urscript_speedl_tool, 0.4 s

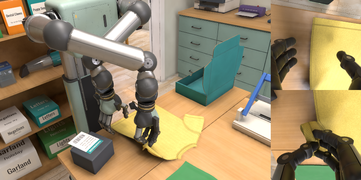R -5 635 661, -6 100 -6, 75 9 65, 0, tips 0 -4 141, 23 2 144, 0 13 147, -23 2 144. L -122 647 794, 13 99 11, 70 -17 70, 79, tips 0 51 145, 23 -46 146, 0 -46 146, -23 -46 146. Base. Camera 706, -4 52 85, 100 7 0

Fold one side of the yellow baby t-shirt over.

speedl(in_tool([0.000, 0.000, 0.000, 0.00, 0.00, 0.00]), a=5) # right
rq_move(255) # right
set_thumb([0.000, 0.000, 0.000]) # right
set_index([0.000, 0.000, 0.000]) # right
set_middle([0.000, 0.000, 0.000]) # right
set_ring([0.000, 0.000, 0.000]) # right
speedl(in_tool([-0.004, -0.001, 0.010, -0.06, 0.01, -0.02]), a=5) # left
rq_move(111) # left
set_thumb([0.000, 0.003, -0.002]) # left
set_index([0.000, 0.010, 0.000]) # left
set_middle([0.000, 0.010, 0.000]) # left
set_ring([0.000, 0.010, 0.000]) # left
set_base([0.000, 0.000, 0.000])
